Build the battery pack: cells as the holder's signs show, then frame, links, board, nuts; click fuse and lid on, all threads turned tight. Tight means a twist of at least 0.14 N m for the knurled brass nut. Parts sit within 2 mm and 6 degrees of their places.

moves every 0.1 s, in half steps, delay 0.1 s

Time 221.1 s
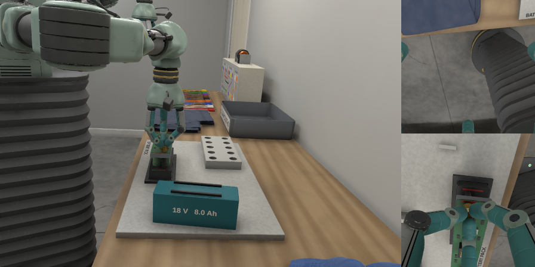C518 R480567430500600500411500545007t500491644i511504645m490507645e453505366 L446515554500600500547500412142t500582647i571459647m429459647e395469600

R498502501500642500500
R498502501500642500500
R498502501500642500500
R498502501499644498500e504498503 Le502504499
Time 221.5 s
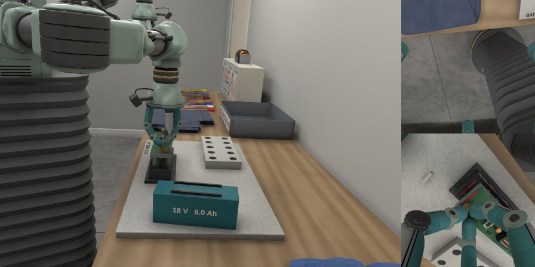C518 R480567431500600500478500598006t500491644i511504645m490507645e453506366 L446515554500600500547500412142t500582647i571459647m429459647e395469600

R498502501499634498500
R498502501499594498500
R497502499500546500500
hold
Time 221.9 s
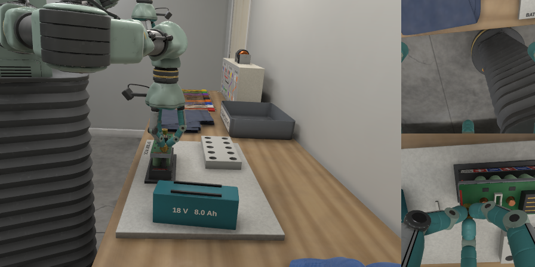C518 R480567431500600500555500584006t500490644i511504645m490507645e453506366 L446515554500600500547500412142t500582647i571459647m429459647e395469600

hold
R497496499
R497490499500494500500t500505497i488496493m511493493
R497490499500452500500t500497500i498501498m501498498
